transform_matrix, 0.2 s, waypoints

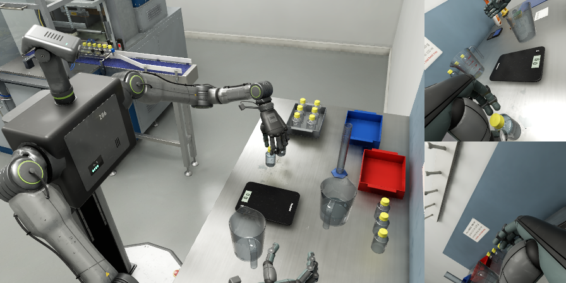R 808 -95 208, 0 100 0, 100 0 0, 77, tips 18 8 148, 25 103 149, 5 104 149, -15 104 145, -33 106 130. L 592 457 94, 0 0 -100, -70 71 0, 37, tips 17 -28 148, 26 -83 149, 4 -83 149, -15 -82 145, -32 -84 130. Camera 896 -684 1073, -35 70 -62, 92 39 -8
right matrix: 0.003 1.000 0.004 0.808 0.004 -0.004 1.000 -0.095 1.000 -0.003 -0.004 0.208; gripper: 0.077; thumb: 0.018 0.008 0.148; index: 0.025 0.103 0.149; middle: 0.005 0.104 0.149; ring: -0.015 0.104 0.145; little: -0.033 0.106 0.130
left matrix: -0.711 -0.703 0.002 0.592 -0.703 0.711 -0.001 0.457 0.000 -0.002 -1.000 0.094; gripper: 0.037; thumb: 0.017 -0.028 0.148; index: 0.026 -0.083 0.149; middle: 0.004 -0.083 0.149; ring: -0.015 -0.082 0.145; little: -0.032 -0.084 0.130

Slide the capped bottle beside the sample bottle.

right matrix: 0.003 1.000 0.004 0.808 0.003 -0.004 1.000 -0.094 1.000 -0.003 -0.003 0.208; gripper: 0.078
left matrix: -0.711 -0.703 0.002 0.592 -0.703 0.711 -0.001 0.457 -0.001 -0.002 -1.000 0.094; thumb: 0.018 -0.028 0.148; index: 0.025 -0.082 0.149; ring: -0.015 -0.084 0.145; little: -0.032 -0.085 0.130
